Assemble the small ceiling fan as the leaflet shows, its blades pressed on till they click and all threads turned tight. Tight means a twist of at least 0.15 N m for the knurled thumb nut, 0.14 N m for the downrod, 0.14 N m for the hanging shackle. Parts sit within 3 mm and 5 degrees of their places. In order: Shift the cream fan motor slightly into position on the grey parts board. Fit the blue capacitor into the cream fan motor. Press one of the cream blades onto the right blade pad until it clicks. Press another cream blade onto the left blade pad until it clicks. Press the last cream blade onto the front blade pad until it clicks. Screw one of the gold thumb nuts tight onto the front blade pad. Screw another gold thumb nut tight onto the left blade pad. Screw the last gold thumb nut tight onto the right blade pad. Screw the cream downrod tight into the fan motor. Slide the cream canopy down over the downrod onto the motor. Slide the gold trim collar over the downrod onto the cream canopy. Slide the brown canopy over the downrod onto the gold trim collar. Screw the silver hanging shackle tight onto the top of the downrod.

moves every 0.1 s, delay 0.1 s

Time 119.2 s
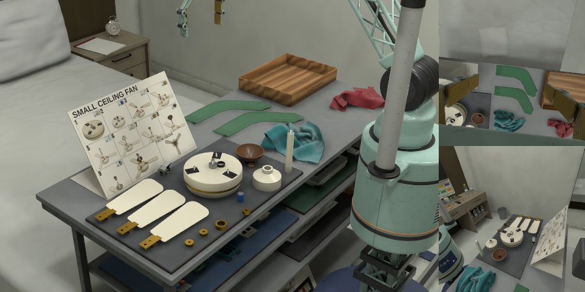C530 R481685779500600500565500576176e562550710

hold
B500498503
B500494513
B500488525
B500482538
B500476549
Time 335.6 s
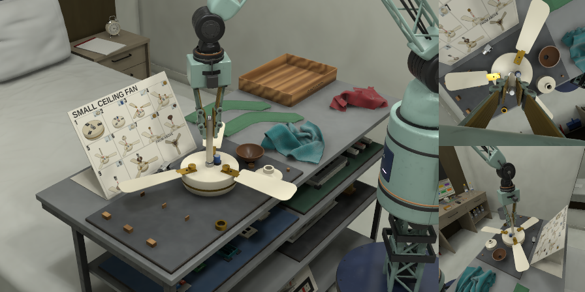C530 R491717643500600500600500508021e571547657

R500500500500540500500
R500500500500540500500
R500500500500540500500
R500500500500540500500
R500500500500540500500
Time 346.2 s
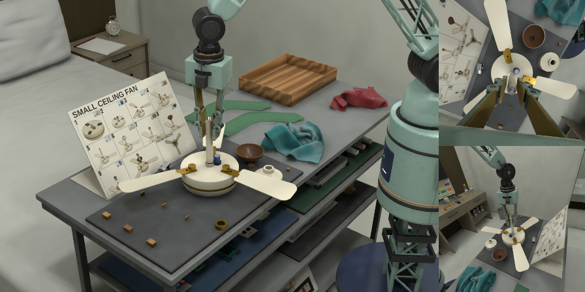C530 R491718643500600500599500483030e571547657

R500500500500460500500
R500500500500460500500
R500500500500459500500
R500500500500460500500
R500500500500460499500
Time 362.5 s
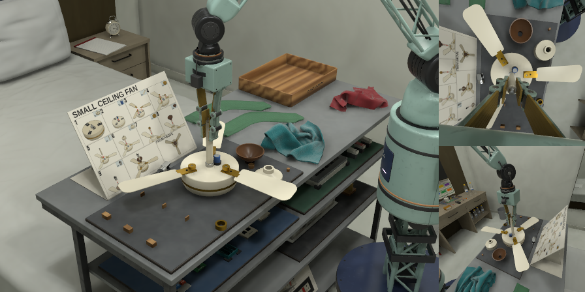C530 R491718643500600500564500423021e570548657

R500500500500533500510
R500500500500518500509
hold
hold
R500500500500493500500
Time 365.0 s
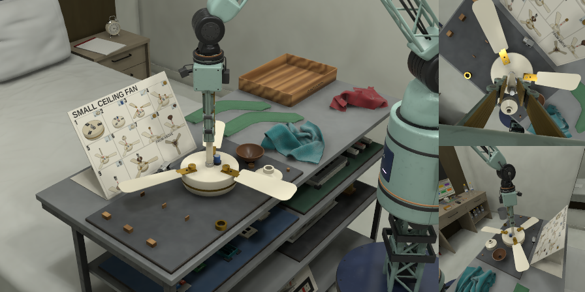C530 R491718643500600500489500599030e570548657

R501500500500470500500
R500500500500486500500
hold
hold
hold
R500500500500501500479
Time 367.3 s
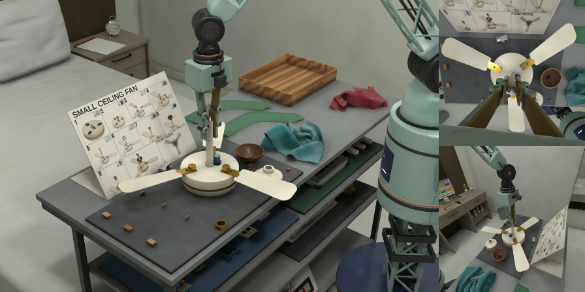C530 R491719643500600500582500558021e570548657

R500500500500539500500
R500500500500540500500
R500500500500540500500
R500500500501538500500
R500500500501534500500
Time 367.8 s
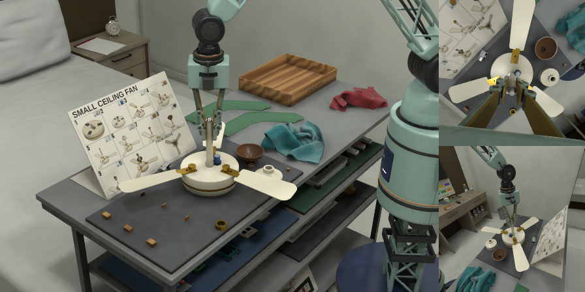C530 R491719643500600500599500486021e570548657

R500500499500530500500
R500500500500524500500
R500500500500517500500
R500500500500512500500
R500500500500509500500
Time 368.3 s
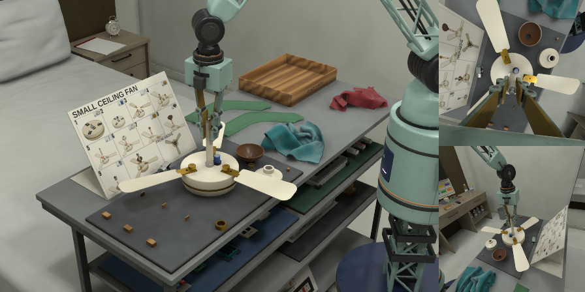C530 R491719643500600500586500448021e570548657

R500500500500505500500
hold
hold
R500500500500501500513
hold
hold
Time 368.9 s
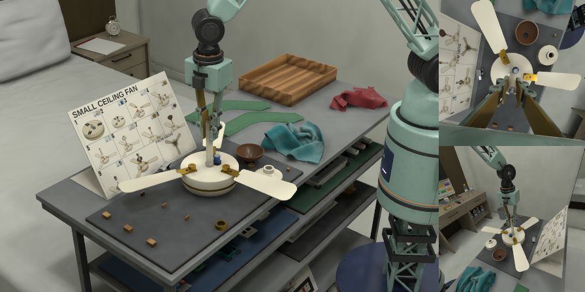C530 R491719643500600500583500445025e570548657

hold
hold
hold
R500492500
R500483500
R501470500
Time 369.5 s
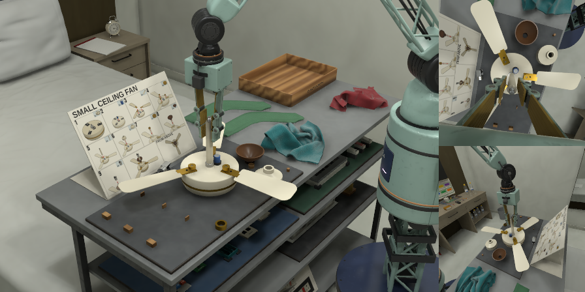C530 R491716643500600500583500444034e572546657

R501461500
R506453500
R513454500500501500515
R523468499
R532487499500502499500
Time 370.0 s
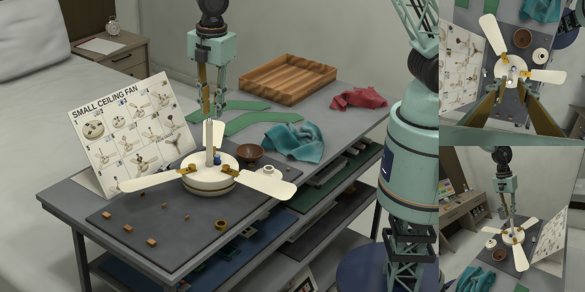C530 R495694643499600500583501444038e589535660

R537510499
R540528500500503498500
R539542499500503498500
R536548499500503499500
R536551499500503499500
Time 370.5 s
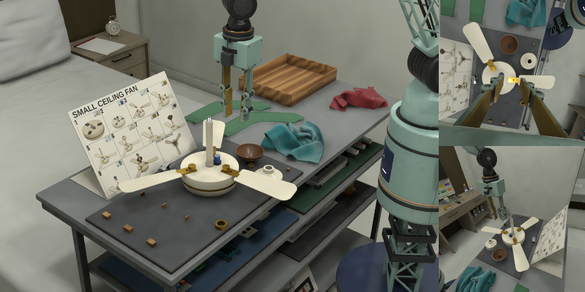C530 R516706643499600500580501440049e592534658

R535550499500503499500
R534548500499503499500
R531546500499503500500
R525539500
R518530499500501499500
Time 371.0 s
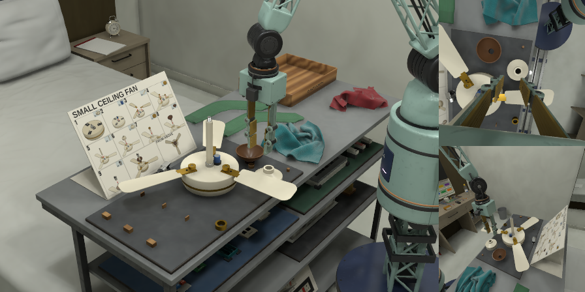C530 R534733643499600500576500435049e580542654

R510519500500501499500
R504511500
R502504500
hold
R500500500
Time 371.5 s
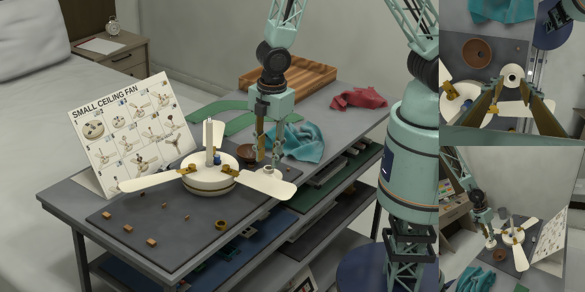C530 R538741643500600500576500435049e575545652

hold
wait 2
R502506502
R504512503
R503515502
R501514501
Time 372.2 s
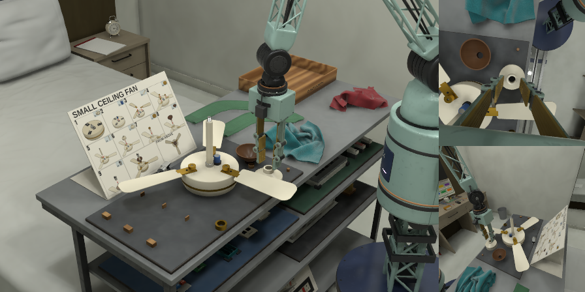C530 R539745644500600500576500435049e572548652

R500510500
R500507500
hold
hold
hold
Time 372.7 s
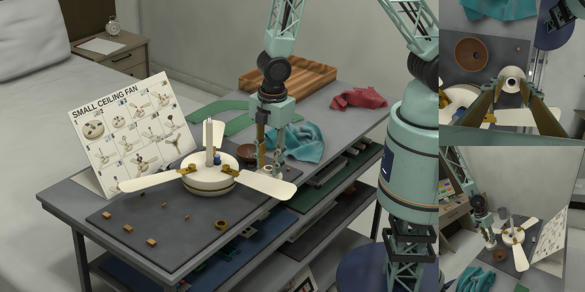C530 R539749644500600500576500435049e569550651

R500500500500500500472
hold
hold
hold
hold
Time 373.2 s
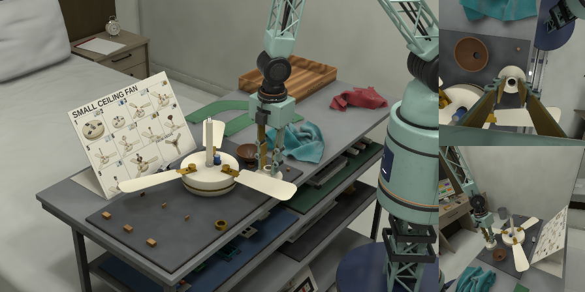C530 R539749644500600500576500435035e569550651

hold
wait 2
R500497500
R500494500
R500490500
R499486500
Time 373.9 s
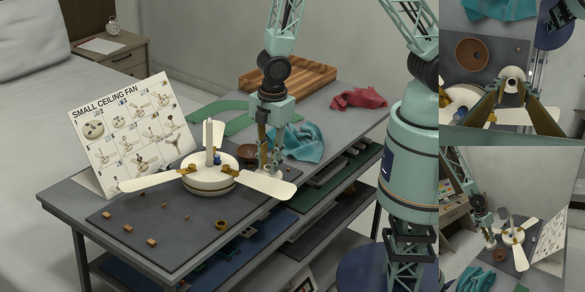C530 R539747644500600500576500435034e571548651

R495477500
R489469500
R483461500
R478455500
R474450500
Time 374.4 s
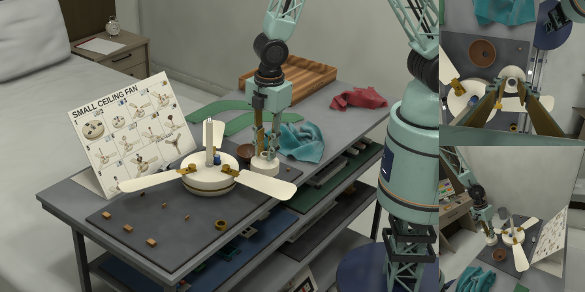C530 R532728643500600500576500435034e584538656

R471448500
R471448500
R471448500
R471448500
R470448500
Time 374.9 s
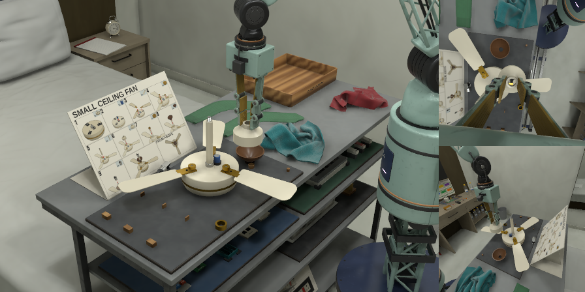C530 R518702643500600500576500435034e598530660

R469450500
R466454500
R464466500
R464482500
R467506500
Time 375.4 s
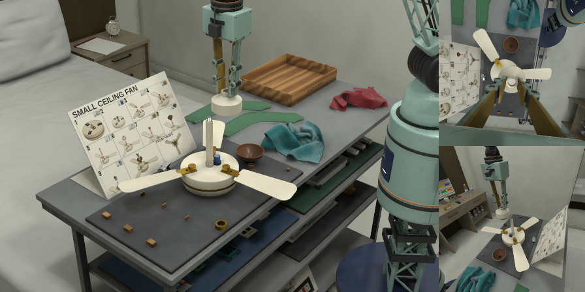C530 R501678643501600500576499435034e596531661

R475525500
R485537500
R494538500
R498530500
R500520500
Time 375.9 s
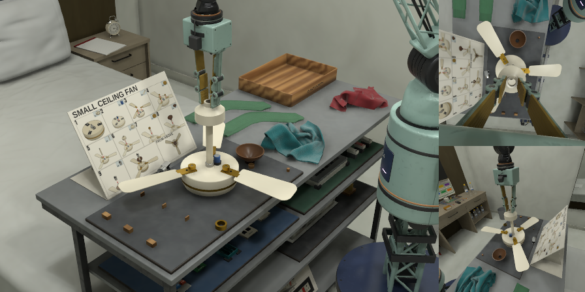C530 R491693643501600500576499435034e584538660

R500510500
R500505500
hold
hold
hold
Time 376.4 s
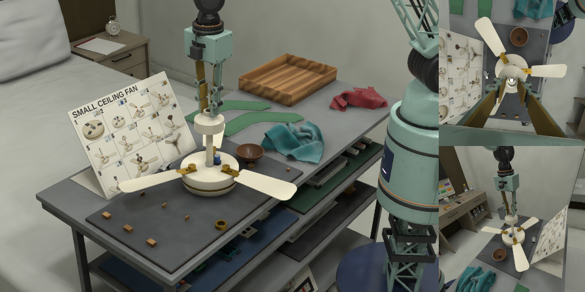C530 R491697643500600500576500435034e582539659

hold
R500501500
R500503500
R500504500
R500505500
R500505500
R500505500
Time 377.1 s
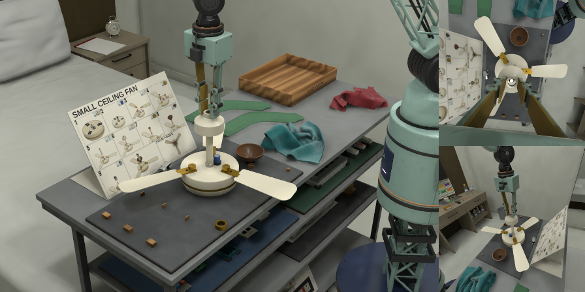C530 R491699643500600500576500435034e581540659

R500504500
R500504500
R500505500
R500505500
R500505500
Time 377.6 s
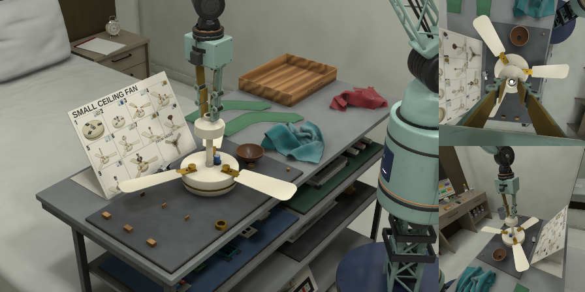C530 R491701643500600500576500435034e580541659

R500505500
R500505500
R500504500
R500504500
R500504500
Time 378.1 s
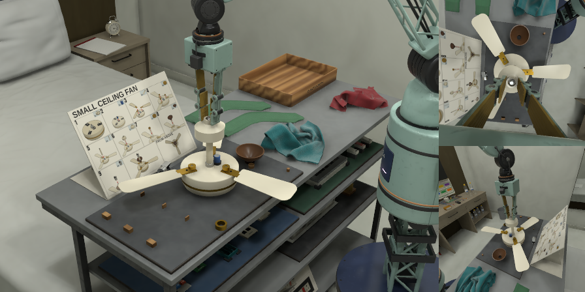C530 R491704643500600500576500435034e578542659

R500503500
hold
hold
R501509500
R501520500
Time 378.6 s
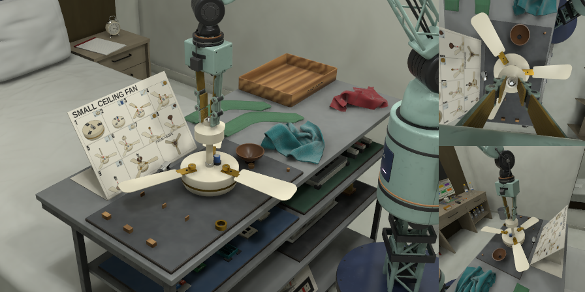C530 R491705643500600500576500435034e577543658

R500527500
R500529500
R500530500
R500530500
R500529500
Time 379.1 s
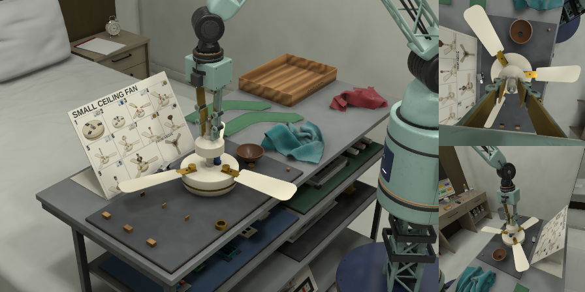C530 R491721643501600500576500435034e568550657

R500528500
R500519500
R500509500
hold
hold
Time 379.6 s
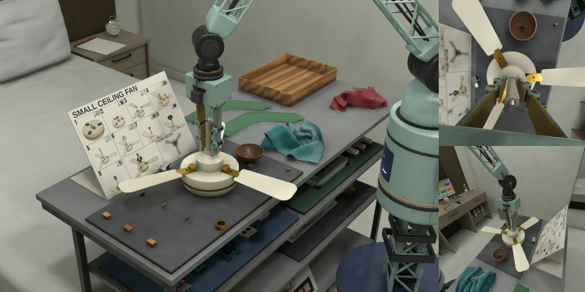C530 R491731643500600500576500435034e563554656

hold
hold
R500500500500500500512
hold
hold
hold
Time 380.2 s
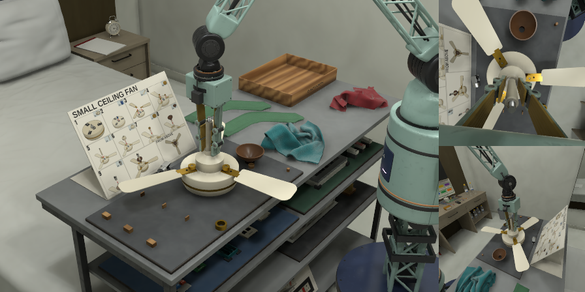C530 R491731643500600500576500435046e563554656

hold
hold
R500493500
R500484500
R500471500
R500461500
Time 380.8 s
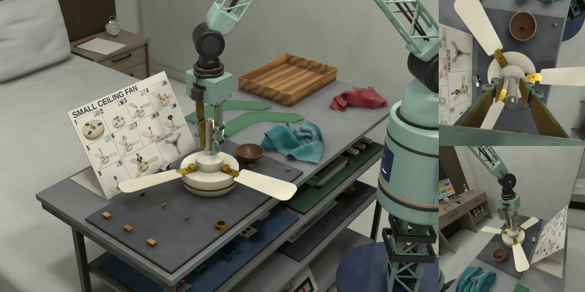C530 R492726643500600500576500435046e567550657

R500450499
R500445497500500499503
R501449491500499499500
R502459483500498499500
R504478472500497499500
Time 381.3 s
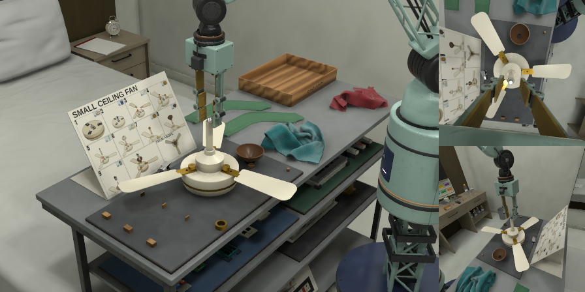C530 R492699640499600500576500435049e583539658

R505496464500496499500
R505515458500495499500
R505530457500495499500
R505541460500495500500
R506546463499495500500
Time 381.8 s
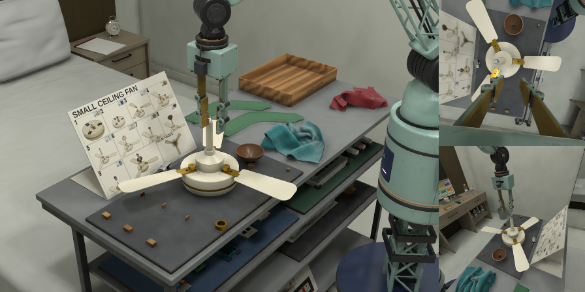C530 R495704620500600501581500442049e579544645

R506547464498494500500
R504548464498494501500
R505548463499495501500
R505548464499495501500
R505548466498495501500
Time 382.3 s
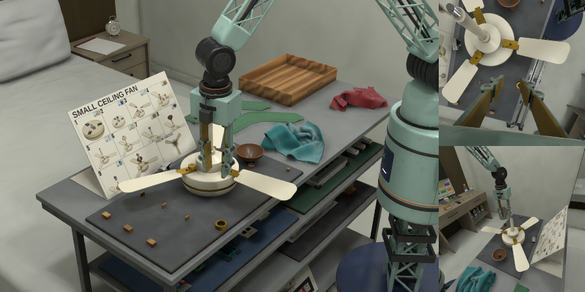C530 R498730600501600502587500450049e567558628

R505545469498495501500
R503538475498496501500
R502530482
R501519491498499501500
R500511496
